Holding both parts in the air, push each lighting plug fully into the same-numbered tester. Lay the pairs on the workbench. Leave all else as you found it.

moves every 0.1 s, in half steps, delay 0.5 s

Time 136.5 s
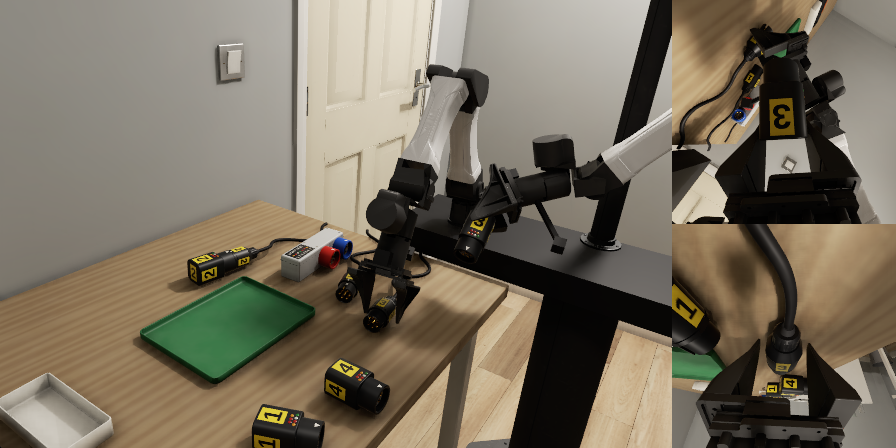C524 R528644463475585454590503457054 L568602482403525493483419444050

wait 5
R503476503504498498500 L502498504524496497500
R507448514507498498500 L506506505546492490500
R509408529508494507500 L510506506574486485500
R513380546507490517500 L516504509595482479500
R520368565505486528500 L518502510609480478500
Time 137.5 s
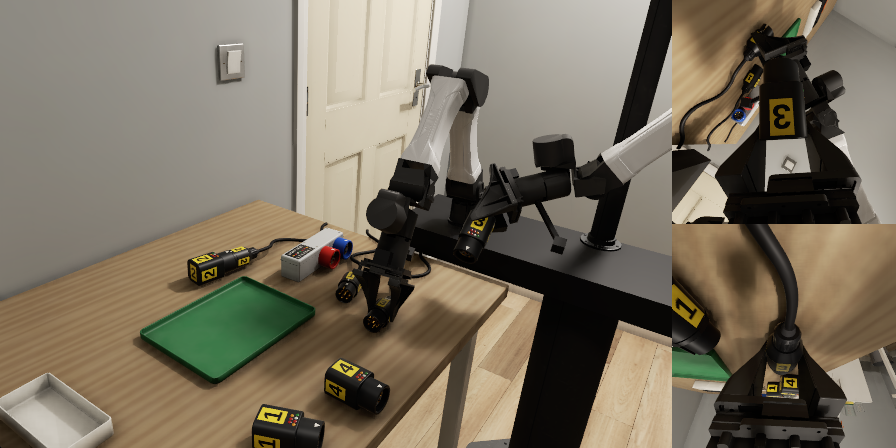C524 R528644463475585454590503457040 L568602482403525493483419444050

R528366580504482535500 L519498511616478477500
R535366591504480541500 L519496514619478476500
R536366593502478544500 L518490516622478476500
R536368595500478548500 L517486517622478476500
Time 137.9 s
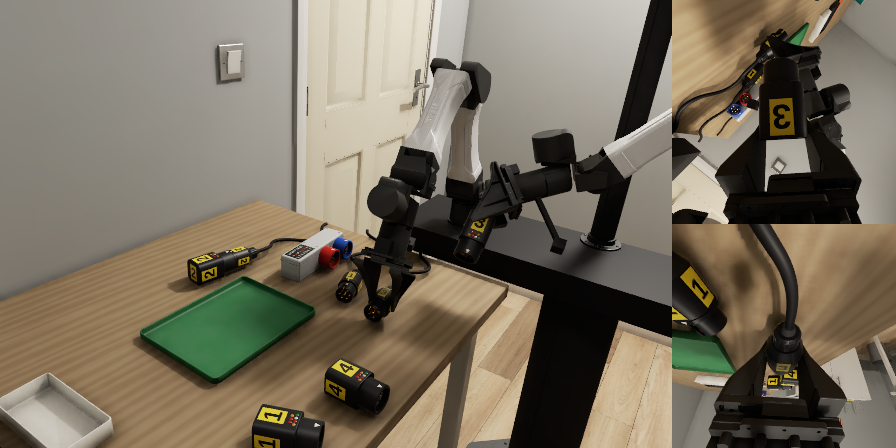C524 R528635463474584453591504458040 L568601481404529494484431430050

R539372601501476551500 L515480519623480477500
R543384609500476558500 L515474519622480479500
R545398616499474562500 L513470519623480480500
R546430620499476565500 L510466516624482483500
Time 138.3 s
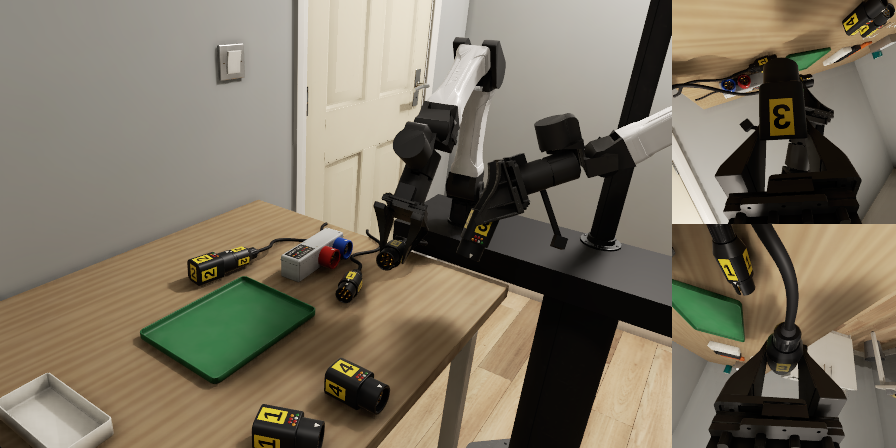C524 R532616471466578448592516463040 L569599480407536499488467406050

R545460619496478565500 L505460515624482486500
R539498614497482561500 L504456514622482487500
R533524606500486555500 L502452513621482489500
R523534589500490548500 L501448508620482490500
